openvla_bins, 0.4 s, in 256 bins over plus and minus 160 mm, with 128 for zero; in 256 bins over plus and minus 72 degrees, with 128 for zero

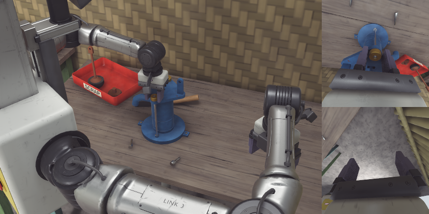R 273 125 1000, 4 79 62, 62 46 -64, 94. L -24 -40 1463, 4 79 61, -93 -20 31, 37. Base. Camera 1083, -4 -79 -62

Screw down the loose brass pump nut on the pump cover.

128 128 128 128 128 128 255 128 128 128 125 64 78 100 128 128 128
